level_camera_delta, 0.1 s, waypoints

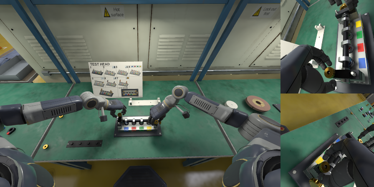R 98 588 285, 0 100 0, -93 0 -36, 32, tips 15 24 125, 23 70 126, 6 70 125, -10 40 66, -22 39 59. L -135 590 335, -1 100 0, -86 -1 -51, 32, tips 15 -23 124, 24 -71 125, 6 -70 125, -10 -40 66, -21 -39 60. Base. Camera 711, 0 75 66, 100 0 0

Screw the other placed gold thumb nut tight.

R500500500500444500499t500500500i500500500m500500500r500500499l500500500 L501500499500444499500t500500500i499499501m500500500r500500500l501501499 B500500500
